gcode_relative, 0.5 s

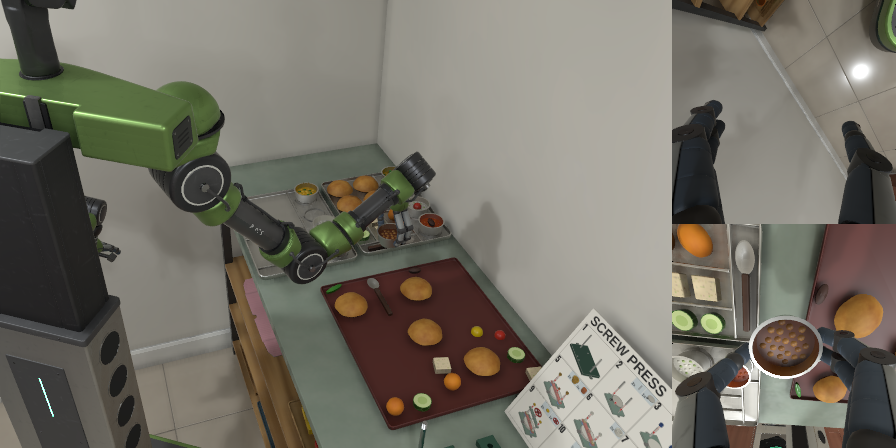R 552 -531 964, 0 0 -100, -67 -74 0, 66, tips 0 -41 145, 12 42 146, -12 42 147. L 414 293 735, 37 7 -93, -93 11 -36, 126, tips 0 75 145, 12 -74 147, -12 -74 147. Base. Camera -820 -727 2002, 78 20 -59, 26 -96 3

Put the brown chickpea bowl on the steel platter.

T1 G91 G1 X63.1 Y101.1 Z-1.2 A0.1 B0.0 C9.0 S51.5
